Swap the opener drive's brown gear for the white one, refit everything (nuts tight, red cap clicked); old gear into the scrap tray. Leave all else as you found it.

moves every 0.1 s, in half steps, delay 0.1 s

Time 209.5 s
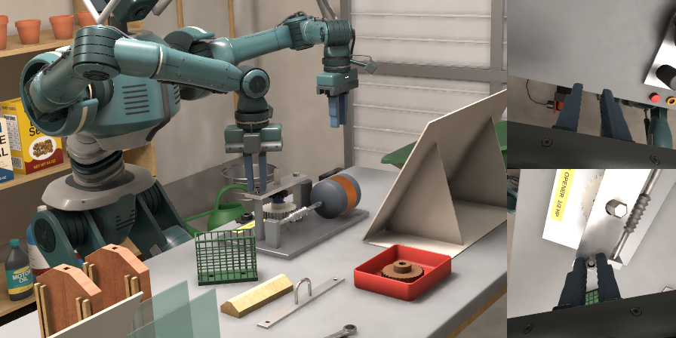C516 R495626652500600500598500481018e429548627 L546615738500600500436500423023e530567812

R500500500500458500500
R500498500500412500500
R500498500500390500500
R500500500500386500500
R500500500500386500500
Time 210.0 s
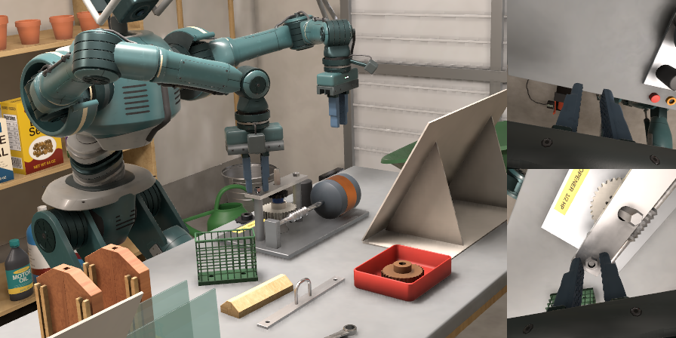C516 R495626652500600500598500522021e428551625 L546614738500600500436500423023e530567812

R500500500500388500500e498510494
R500500500499388498500
R500500500499386498500
R500500500500386500500
R500498500500394500479
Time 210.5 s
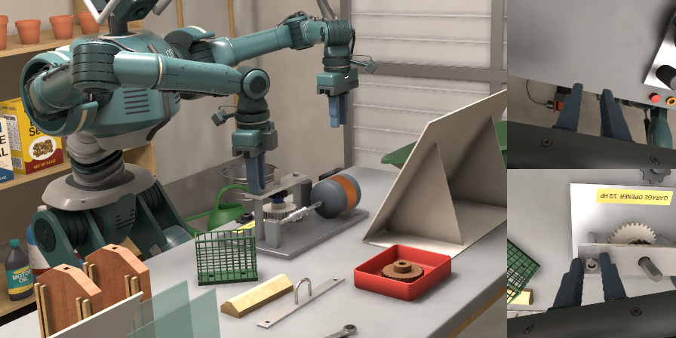C516 R495626652500600500531500595021e428555623 L546614738500600500436500423023e530566812

R500498500500432500500
R500500500500480500500
R500500500500540500500
R500500500500588500500
R500500500500610500500e502478509
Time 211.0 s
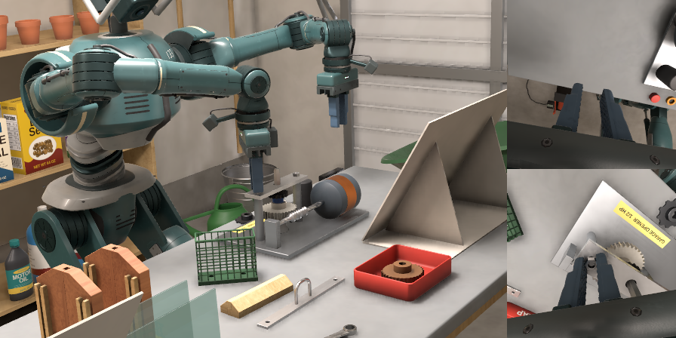C516 R495626652500600501493499600013e428557622 L546614738500600500436500423023e530566812

R500500500500614500500
R500500500500614500500
R500500500501616502500
R500500500501616502500
R500500500500614500500e503478510
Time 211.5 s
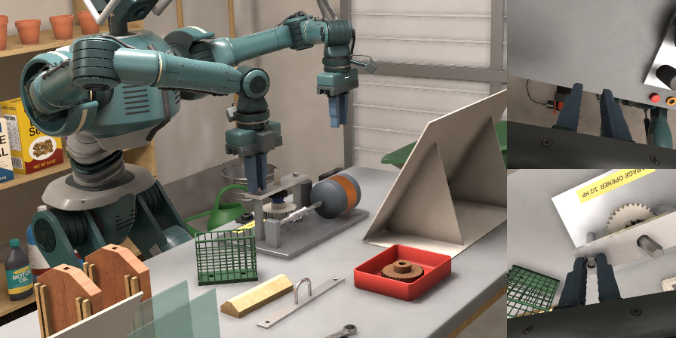C516 R495626652500600500582500558013e428552624 L546614738500600500436500423023e530567812

R500500500500614500500
R500500500501608502510
R500500500501568502507
R500500500500516500500
R500500500500458500500
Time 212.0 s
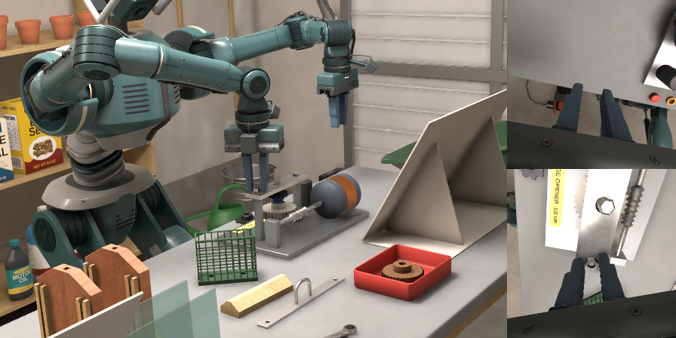C516 R495626652500600500596500471020e429548626 L546615738500600500436500423023e530566812

R500500500500416500500
R500500500499396498500
R500500500499394498500e498512494
R500500500500394500500
R500500500498394501500
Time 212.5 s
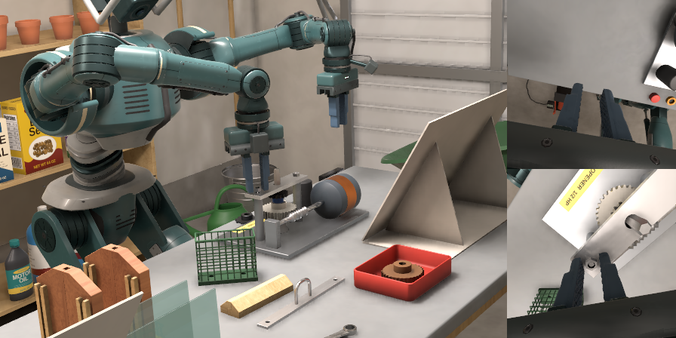C516 R495626652500600500593500538020e428551625 L546615738500600500436500423023e530566812

R500502500499394498500
R499500498499392498500
R500500500500392500500
R500500500500394500500e500510497
R500500500500394500500
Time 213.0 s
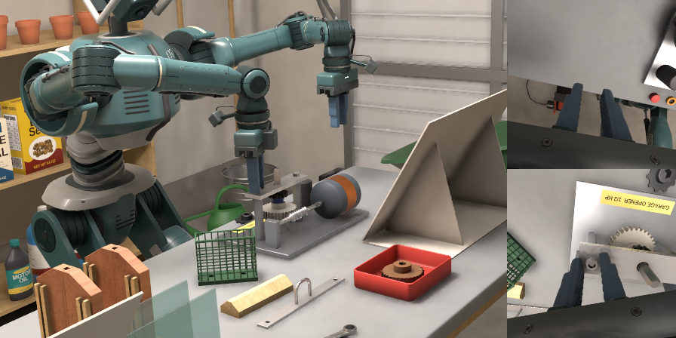C516 R495626652500600500521500598020e428556623 L546614738500600500436500423023e530566812

R500500500499394498500
R500500500500394500500
R500500500500394500500
R500502500500394500500
R499500498499400498479e502506499
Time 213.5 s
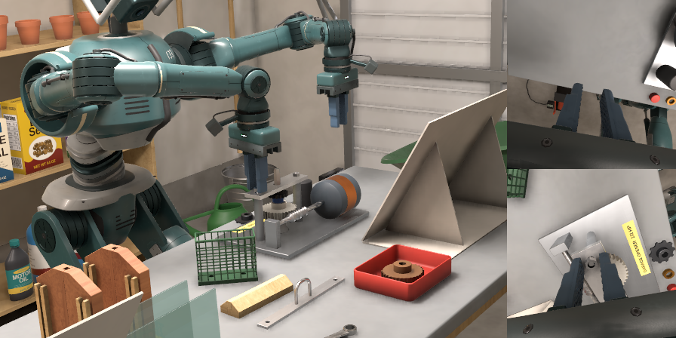C516 R495626652500600501431499573020e428560622 L546614738500600500436500423023e530567812

R500500500499434498500
R500500500500472500500
hold
hold
hold
